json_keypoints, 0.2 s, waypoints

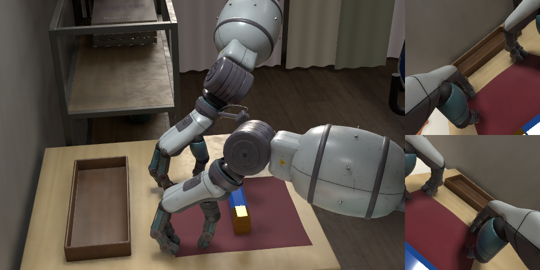R 739 236 20, -1 0 -100, 95 32 -1, 35, tips 21 31 153, 30 86 154, 6 86 154. L 710 432 20, 0 1 -100, -100 -4 0, 34, tips 21 -30 153, 30 -84 154, 6 -85 154. Camera 615 1312 757, 6 -87 -49, -100 -6 -2
{"right": {"points": [740.5, 235.9, 140.4, 713.2, 227.7, 20.7, 765.3, 245.1, 20.2], "thumb": [21.5, 30.6, 152.9], "index": [29.6, 85.6, 154.5], "middle": [6.0, 86.2, 154.2]}, "left": {"points": [710.0, 431.5, 139.9, 682.6, 431.1, 20.0, 736.6, 433.4, 19.8], "thumb": [21.4, -30.4, 152.7], "index": [29.6, -84.3, 153.9], "middle": [6.0, -85.4, 154.0]}}

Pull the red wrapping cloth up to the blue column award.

{"right": {"points": [741.5, 236.9, 138.0, 713.7, 228.4, 18.3, 766.1, 246.0, 17.7], "thumb": [20.9, 30.6, 152.7], "index": [29.6, 85.9, 154.4], "middle": [6.0, 86.0, 154.7]}, "left": {"points": [710.6, 431.2, 131.1, 680.7, 431.1, 11.5, 736.5, 433.4, 10.6], "thumb": [21.5, -30.3, 153.7], "index": [30.5, -87.0, 155.0], "middle": [6.0, -86.4, 155.0]}}
